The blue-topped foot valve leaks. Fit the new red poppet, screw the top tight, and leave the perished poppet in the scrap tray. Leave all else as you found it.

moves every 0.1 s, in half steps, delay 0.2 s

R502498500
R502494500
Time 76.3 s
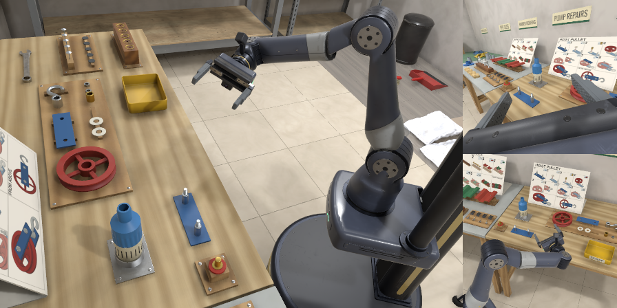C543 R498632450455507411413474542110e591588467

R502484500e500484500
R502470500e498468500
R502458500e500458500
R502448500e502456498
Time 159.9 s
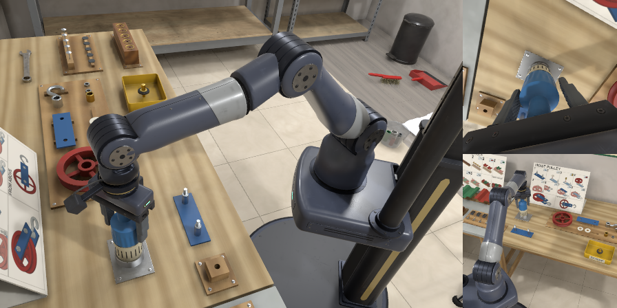C543 R460659362500600500404500527068e531582405

R502498502498390500500
R502498502500390500500
R502498500500392500500
R502498500500392500500
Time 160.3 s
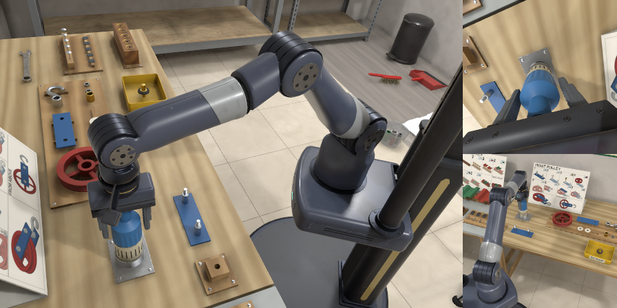C543 R460659363500600500415500447068e531582405

R502498502500390500500
R502498502500390500500
R502498502500388500500
R502498502500392500500
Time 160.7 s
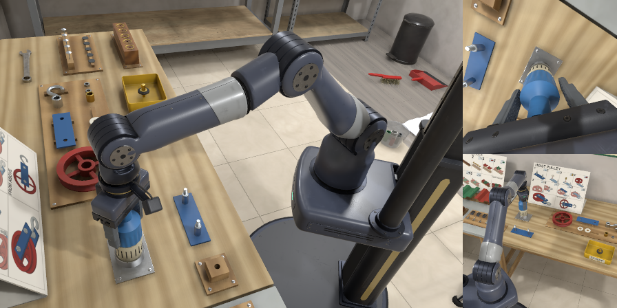C543 R460659362500600500482500402068e531582405

R502498500500392500500
R502498500500388500500
R502498500500390498500
R502498502500392498500
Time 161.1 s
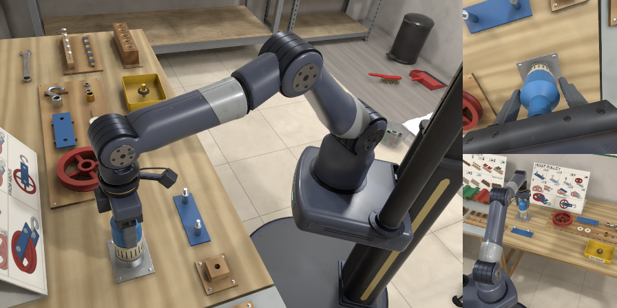C543 R460659362500600500568500427068e531582405

R502500502500392500500
R502498502500390500500
R502498500500390500500
R502498500500390500500
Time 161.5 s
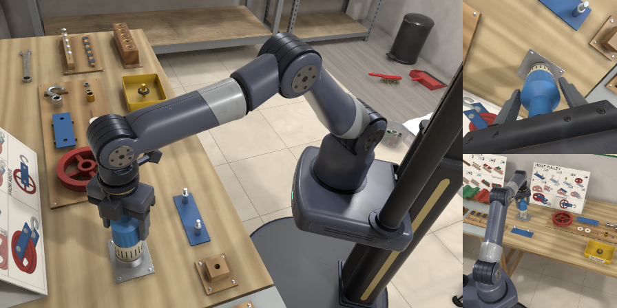C543 R460659362500600501600500490068e531582405

R504498503498390500500
R502498502498390500500
R502498502500390500500
R502498500500392500500
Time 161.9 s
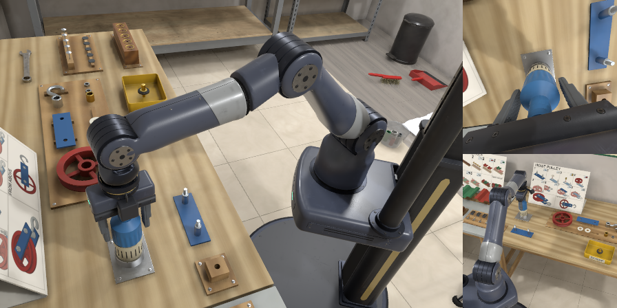C543 R460659363500600500567500574068e531582405

R502498500500390500500
R502498502500392500500
R502498502500406500500
R502498502498428500479
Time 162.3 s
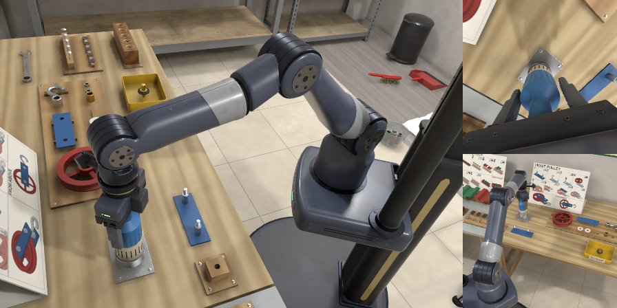C543 R460659362500600501502499600068e531582405

R502498500498458500500
hold
R502498502500520502500
R502498502500552502500
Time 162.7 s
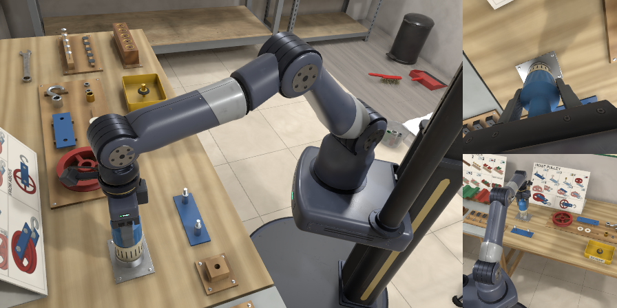C543 R460659362500600500468500595057e531582405

R502498502500580500500
R502498502500598500500
R502498502502604500500
R502498500502606500500
